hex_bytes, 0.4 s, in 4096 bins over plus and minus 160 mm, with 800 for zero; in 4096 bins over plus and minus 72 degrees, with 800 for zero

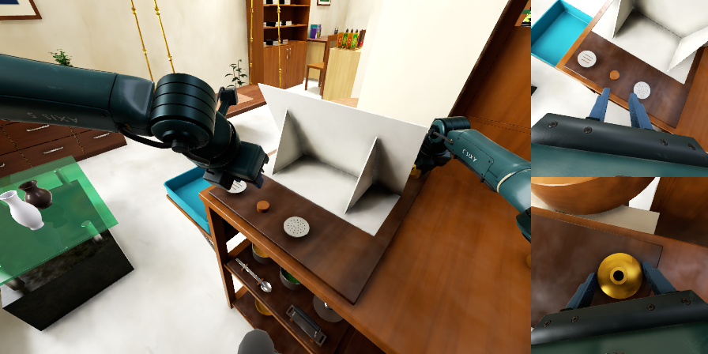R 469 412 587, 13 87 48, 97 0 -26, 79. L -33 258 332, 25 82 52, 90 0 -43, 34. Base. Camera 441, 0 61 79, 100 0 0

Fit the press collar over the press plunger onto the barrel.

80E8037E88008008006D2800800800800800800B1A800800800
